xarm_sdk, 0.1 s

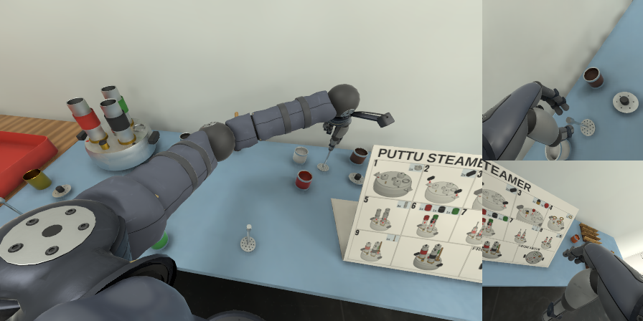R 451 -401 265, 0 0 -100, 100 0 0, 96, tips 15 -12 123, 21 106 124, 4 106 125, -13 107 122, -28 104 102. L 701 81 119, 0 0 -100, -100 -1 0, 25, tips 15 -27 125, 23 -67 125, 6 -67 125, -10 -40 66, -22 -39 59. Base. Head 35 45. Camera 117 46 538, 58 40 -71, 57 -82 0
right.set_servo_cartesian([450.9, -400.8, 264.6, -180.0, 0.0, 90.0])
right.set_gripper_position(850)
right.move_thumb(15.0, -12.0, 123.1)
right.move_index(21.1, 105.6, 124.2)
right.move_middle(4.0, 106.3, 125.3)
right.move_ring(-12.5, 106.7, 121.6)
right.move_little(-28.1, 104.4, 102.2)
left.set_servo_cartesian([700.6, 80.7, 119.1, -179.8, -0.1, -89.5])
left.set_gripper_position(224)
left.move_thumb(15.0, -26.6, 124.6)
left.move_index(23.4, -67.0, 125.1)
left.move_middle(6.0, -66.8, 125.0)
left.move_ring(-9.7, -40.0, 65.7)
left.move_little(-21.6, -39.1, 59.3)
base.move(0.0, 0.0, 0.0)
head.move(34.9, 45.1)

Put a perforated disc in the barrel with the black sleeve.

right.set_servo_cartesian([450.8, -400.8, 264.8, -180.0, 0.0, 90.0])
right.move_thumb(14.9, -12.0, 123.1)
left.set_servo_cartesian([700.1, 81.5, 107.3, -179.8, -0.1, -89.4])
left.set_gripper_position(225)
left.move_thumb(15.3, -26.4, 124.6)
left.move_index(23.4, -67.2, 125.2)
left.move_middle(6.0, -67.0, 125.1)
left.move_ring(-9.8, -40.1, 65.4)
left.move_little(-21.3, -39.2, 59.1)
head.move(35.0, 45.1)
